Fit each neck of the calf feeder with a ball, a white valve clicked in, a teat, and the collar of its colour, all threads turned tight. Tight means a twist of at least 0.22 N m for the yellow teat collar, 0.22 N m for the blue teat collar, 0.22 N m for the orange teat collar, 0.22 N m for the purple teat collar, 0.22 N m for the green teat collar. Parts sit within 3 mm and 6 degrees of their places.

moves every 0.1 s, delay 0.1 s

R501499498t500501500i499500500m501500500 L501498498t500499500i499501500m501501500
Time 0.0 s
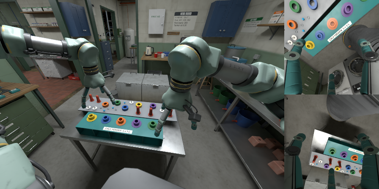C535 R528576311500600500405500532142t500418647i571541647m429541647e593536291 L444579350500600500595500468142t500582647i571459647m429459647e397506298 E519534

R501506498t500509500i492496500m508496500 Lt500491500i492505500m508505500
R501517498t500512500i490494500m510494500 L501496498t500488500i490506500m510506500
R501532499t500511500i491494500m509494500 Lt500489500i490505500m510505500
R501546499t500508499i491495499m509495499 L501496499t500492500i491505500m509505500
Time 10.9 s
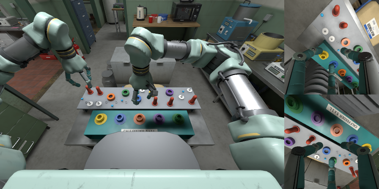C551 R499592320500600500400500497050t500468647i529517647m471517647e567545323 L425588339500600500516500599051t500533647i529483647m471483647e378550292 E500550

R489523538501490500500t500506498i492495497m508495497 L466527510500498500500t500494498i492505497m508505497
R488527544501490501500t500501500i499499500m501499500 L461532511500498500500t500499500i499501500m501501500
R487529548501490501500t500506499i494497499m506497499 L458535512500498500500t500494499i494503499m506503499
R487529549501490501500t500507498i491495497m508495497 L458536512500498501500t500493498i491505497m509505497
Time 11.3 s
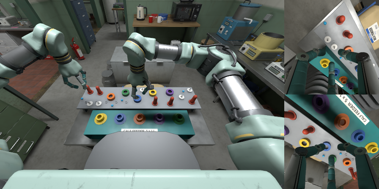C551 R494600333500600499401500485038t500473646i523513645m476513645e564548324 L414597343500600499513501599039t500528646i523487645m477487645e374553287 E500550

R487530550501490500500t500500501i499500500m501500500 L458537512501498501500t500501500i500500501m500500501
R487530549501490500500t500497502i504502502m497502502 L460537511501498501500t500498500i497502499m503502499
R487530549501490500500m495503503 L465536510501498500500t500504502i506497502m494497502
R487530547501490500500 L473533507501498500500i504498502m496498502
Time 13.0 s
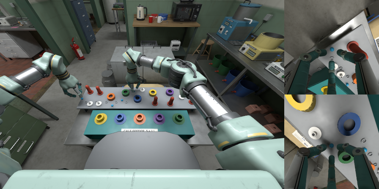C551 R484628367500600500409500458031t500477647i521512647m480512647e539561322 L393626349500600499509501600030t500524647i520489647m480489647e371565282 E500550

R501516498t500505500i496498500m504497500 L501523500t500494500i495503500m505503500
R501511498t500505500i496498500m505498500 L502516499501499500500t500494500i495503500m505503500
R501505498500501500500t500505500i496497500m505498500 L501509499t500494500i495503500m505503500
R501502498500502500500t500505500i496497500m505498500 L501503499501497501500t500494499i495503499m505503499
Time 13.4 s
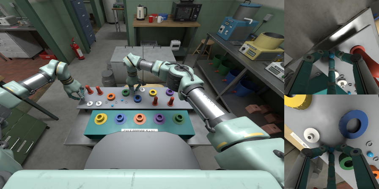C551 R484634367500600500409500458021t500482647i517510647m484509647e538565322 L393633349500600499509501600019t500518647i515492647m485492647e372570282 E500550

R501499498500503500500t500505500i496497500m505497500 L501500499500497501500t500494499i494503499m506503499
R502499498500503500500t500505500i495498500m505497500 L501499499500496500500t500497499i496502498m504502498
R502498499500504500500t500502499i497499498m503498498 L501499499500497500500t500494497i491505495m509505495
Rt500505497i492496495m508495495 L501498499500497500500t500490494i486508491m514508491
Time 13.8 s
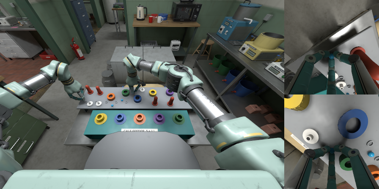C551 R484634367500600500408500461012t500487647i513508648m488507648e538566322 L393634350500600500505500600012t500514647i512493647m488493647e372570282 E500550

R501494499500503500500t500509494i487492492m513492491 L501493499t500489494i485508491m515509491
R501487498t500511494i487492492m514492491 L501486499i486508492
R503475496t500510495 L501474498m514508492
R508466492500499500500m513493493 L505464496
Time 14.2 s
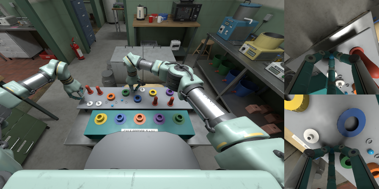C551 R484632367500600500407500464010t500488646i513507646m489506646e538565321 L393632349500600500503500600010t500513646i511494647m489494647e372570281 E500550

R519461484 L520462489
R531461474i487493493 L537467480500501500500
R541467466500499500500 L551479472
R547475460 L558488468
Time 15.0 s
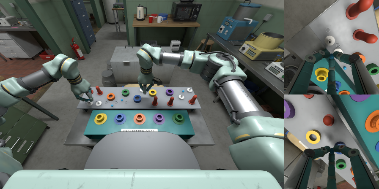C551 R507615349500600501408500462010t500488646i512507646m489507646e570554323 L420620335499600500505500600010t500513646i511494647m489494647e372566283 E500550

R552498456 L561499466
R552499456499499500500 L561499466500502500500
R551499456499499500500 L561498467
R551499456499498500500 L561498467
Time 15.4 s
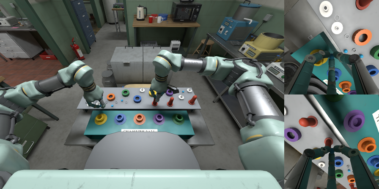C551 R524615335500600500408500461010t500488646i512507646m489507646e590556317 L441620324500600500506500600010t500513646i511494647m489494647e378571290 E500550

R551499457 L561498467499501499500
R551500457 L558499468499501499500e545508534
R550503458 L547503474e539507527
R546508460500499500500 L534506480500501500500
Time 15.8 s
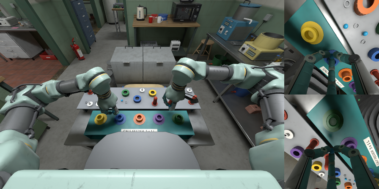C551 R541615320499600500409500459010t500488646i512507646m489507646e608556307 L461620314500600500507500600010t500513646i511494647m489494647e391575301 E500550

R535516469 L519508488
R522521479 L508508494500501500500
R510520489499499499500 L502506498
R503514496
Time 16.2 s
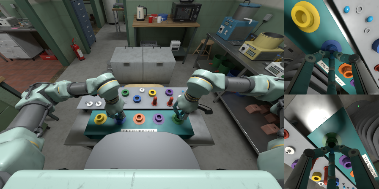C551 R553620311499600500409499459010t500488646i512507646m489507646e621559296 L467623310499600500508500600010t500513646i511494647m489494647e399577307 E500550

R500507499
hold
hold
hold
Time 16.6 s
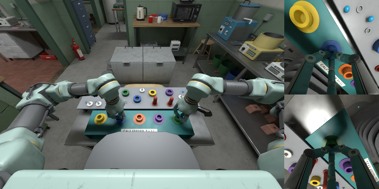C551 R554623311500600500409500458010t500488646i512507646m489507646e622561295 L467623310500600500508500600010t500513646i511494647m489494647e399578307 E500550

hold
R499499499
R498499499
R497499499
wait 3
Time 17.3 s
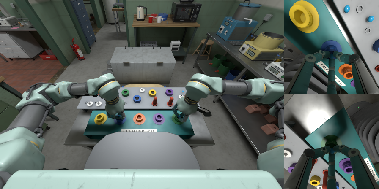C551 R553623311500600500409500458010t500488646i512507646m489507646e621561295 L467623310500600500508500600010t500513646i511494647m489494647e399578307 E500550

R500499499500498500500t500508496i490494495m512494494 L499499499500499500500t500491496i488507493m512507493
R500499499500497500500t500503499i496497498m505497498 L499499499500498500500t500496498i495503497m505503497
R500499499500496500500t500499500i501500500m499500500 L499499499500497500500t500501500i501500500m499500500
R499498499t500498500i501501500m498501500 L499498499500496500500t500502500i502499500m498499500
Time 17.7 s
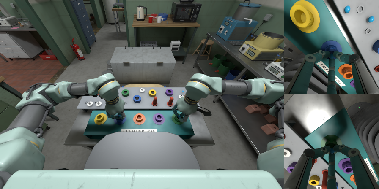C551 R553623311500600500410500456011t500487646i513507646m489507647e621561295 L467623310500600500507500600011t500514647i512493647m488493647e399578306 E500550

R500493500501498500500t500497500i502502500m497502500 L498493500t500503500i502498500m497498500
R501487503t500496500i503502500m496502500 L495488503500499500500t500504500i503498500m497498500
R505483514500500500500t500490500i509505500m491505500 L484486510t500510500i509495500m492495500
R510483526500501500500t500490500i507504500m491505500 L472489518500501500500t500509500i509495500m492495500
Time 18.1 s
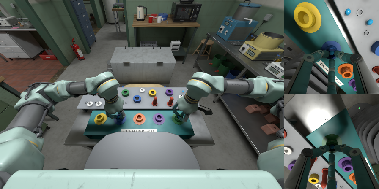C551 R553621311500600500411500454019t500483646i516509646m485509647e621560295 L466621311500600500504500600019t500518647i515491647m485491647e398577306 E500550

R516487540 L460493526m493496500
R519492549500501500500i502502500 L452497532500502500500
R522496554500501500500 L448498535t500501500
R522498556i501501500 L446499536
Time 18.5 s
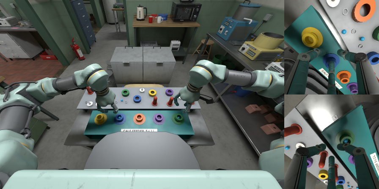C551 R559617325500600500411499455036t500474646i522513646m477513647e622556295 L453619320500600499506501600036t500526647i523487647m477487647e389572301 E500550

R523499556501502500500 L446499536501501500500
R522500555 L447500535501501500500
R521503549 L452502531
R518506542501501499500 L459505527501501500500
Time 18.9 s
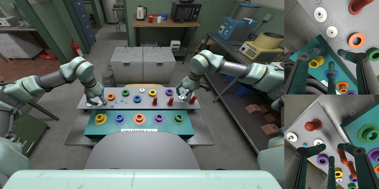C551 R566618344499600499410499457037t500474646i523513647m477513647e620555297 L435620332500600499507501600037t500526647i523487647m477487647e379568292 E500550

R513509529 L471509519
R507510517 L482511511500501500500
R504508507 L492508504
hold
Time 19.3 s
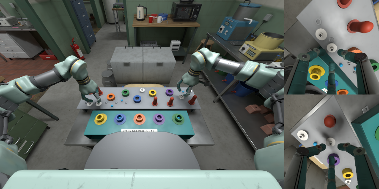C551 R570620354500600500410500457037t500474646i523513647m477513647e616556300 L426622338500600500508500600037t500526647i523487647m477487647e376567288 E500550

hold
R500499499500501500500
hold
hold
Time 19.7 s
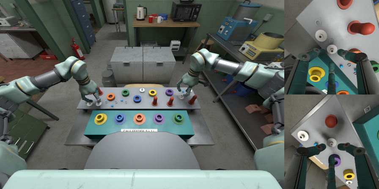C551 R570622355500600500409500458037t500474646i523513647m477513647e616557301 L425623339500600500508500600037t500526647i523487647m477487647e376567288 E500550

hold
hold
R501498499 L500499499
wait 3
R500509499t500504500i497498500m504498500 L500507499t500496500i496502500m504502500
R499519499i496498500 L501516499t500495500i495503500m505503500
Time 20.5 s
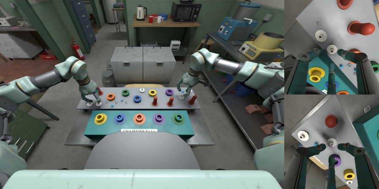C551 R571622355500600500409500458037t500474646i523513647m477513647e616557301 L425624339500600500508500600037t500526647i523487647m477487647e376568288 E500550

R499525498t500505500i496498500m504498500 L501521499t500495500
R499524499t500505500i496497500m504497500 L502520500t500495500i495503500m505503500
R500519499t500504500i496497500m504497500 L501515499t500495500i495503500m505503500
R500514499t500505500i496497500m504497500 L501511499t500495500i495503500m505503500
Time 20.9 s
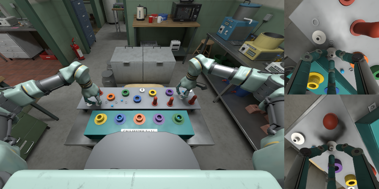C551 R570630355500600500409500458025t500480646i518511647m482510647e615561301 L425630339500600499508501600024t500520647i517490647m483490647e376571288 E500550

R500507498500499500500t500504500i496498500m505498500 L500506498501499500500t500495500i495503500m505503500
R500502498501497500500t500505500i495498500m505498500 L500502499501498500500t500495500i495503500m505503500
R500499499501496500500t500505500i495498500m505498500 L500499499501497500500t500495500i495503500m505503500
R500499499500496500500t500505500i495497500m505497500 L500500499500497500500t500499500i495503500m501500500
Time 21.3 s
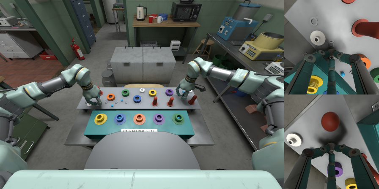C551 R570633355500600500410500457015t500485646i514508647m486508647e615563301 L425633339500600500507500600012t500514647i512493647m488493647e376572288 E500550

R500499499500497500500t500505500i495497500m505497500 L500500499500497500500t500496498i494503497m506503497
R500498499500497500500t500503498i495497497m506496497 L500500499500497500500t500489494i486507491m514508491
R500494499t500510494i487492491m513492491 L500495499t500483490i480511485m521512485
R500487499t500516490i480488485m520488485 L501488499t500485492i483510488m519511488
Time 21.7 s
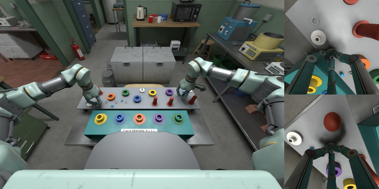C551 R570632355500600500412500453009t500488647i511507647m489506648e615563301 L425633339500600500503500600008t500513646i510495647m489494647e376573288 E500550

R499474497i479488485m521488485e500482502 L503477497t500489494i486508491m515509491
R498463492500501500500i480489486e503479499 L507468494
R492459477m520489486e508478494 L517463487500501500500e505488509
R485462459500502500500e512482490 L528462479
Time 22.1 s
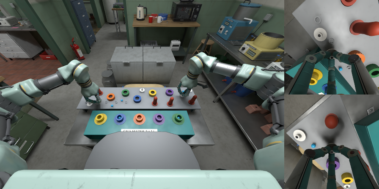C551 R570624353500600500412500453007t500489646i510506646m490506646e616558300 L427626338500600500503500600008t500512646i510495646m489494646e376570288 E500550

R479473444500502500500 L539470472500502500500
R476483437499502500500 L545479467500502500500
R475492434499502500500 L548488465499502500500t500488493i485508490m516510490
R475496434499502500500 L550493464499502500500
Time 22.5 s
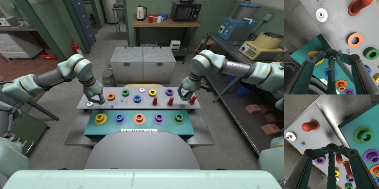C551 R564615339500600501411501455007t500489646i510506646m490506646e621553296 L437616331500600501505499600008t500512646i510495646m489494646e379567292 E500550

R477499439 L550497464t500488494
R480499447499502501500 L549498464500502500500m515510490
R484499460 L545499467
R489499471 L539499471
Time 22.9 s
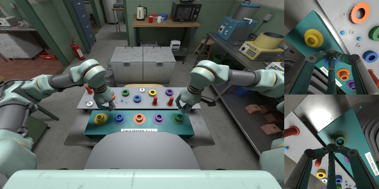C551 R555615316500600500410500457007t500489646i510506646m490506646e622555295 L456615318500600500507500600008t500512646i510495646m489494646e388569301 E500550

R493499483500501500500 L529499478500501500500
L520499484
L511499490499501499500
hold
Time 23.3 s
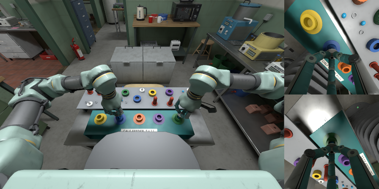C551 R553615311500600500409500458007t500489646i510506646m490506646e621556295 L466615311499600500508500600008t500512646i510495646m489494646e398571307 E500550

hold
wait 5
L499499499
hold
hold
